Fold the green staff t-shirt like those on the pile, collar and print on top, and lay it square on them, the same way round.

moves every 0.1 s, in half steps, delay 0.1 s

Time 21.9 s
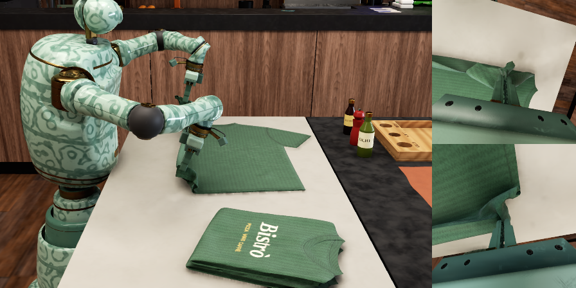C521 R474662623462593499502500400004e457601562 L467639737474597500499500600004e438588796

R482498502 L480498502 B509500499
R486498502 L482500502 B508500499
R489500499 L487500500 B506500499
R489500499 L489500499 B504500499
R492498501 L492498501 B503500500
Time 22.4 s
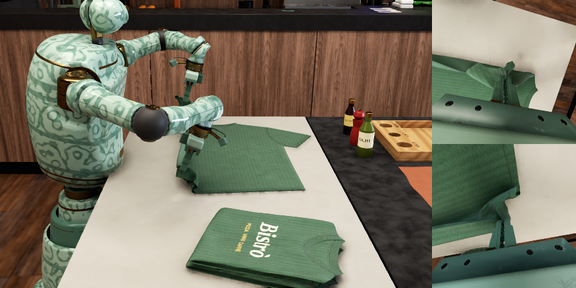C521 R474662622462593500501500400004e459602560 L467639737474597500499500600004e440588797

hold
hold
hold
hold
hold
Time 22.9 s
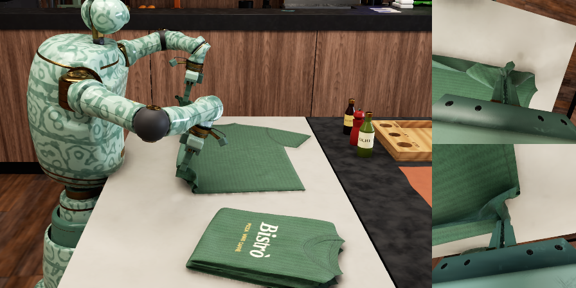C521 R474662623462593500501500400004e460602560 L467639737474597500499500600004e440588797

hold
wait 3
R508500499499500504500 L521506501499500503500
R517502501501500508500 L542512501500500506500
R521504501501500508500 L553518502501500508500
R521506500501500508500 L551518502500500506500
